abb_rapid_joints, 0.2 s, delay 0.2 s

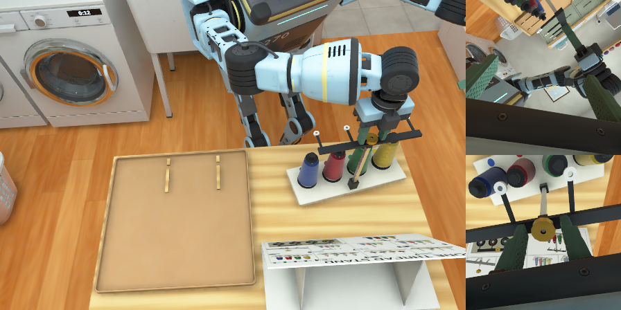R joints 136 12 -92 63 -77 100 -113, 597 -78 258, 1 -2 -100, 26 97 -1, 42. L joints 116 28 -56 41 134 -105 52, 616 184 317, -27 -89 -38, 50 -46 73, 110. Torso joints 380. Base. Camera 950 -582 1008, -52 21 -83, 46 89 -6
T_ROB_R: MoveAbsJ [136.3,12.3,-91.7,63.2,-76.9,99.7,-113.4], vmax, fine, tool0;
T_ROB_R: g_MoveTo 42.3;
T_ROB_L: MoveAbsJ [115.9,27.6,-56.5,41.2,134.2,-104.5,51.9], vmax, fine, tool0;
T_ROB_L: g_MoveTo 110.0;
Set_torso [380.4];
Set_base [0.0,0.0,0.0];

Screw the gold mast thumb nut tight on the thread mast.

T_ROB_R: MoveAbsJ [135.9,12.2,-90.6,63.2,-77.9,100.5,-157.1], vmax, fine, tool0;
T_ROB_L: MoveAbsJ [116.1,27.7,-56.4,41.2,134.2,-104.5,52.1], vmax, fine, tool0;
Set_torso [379.3];
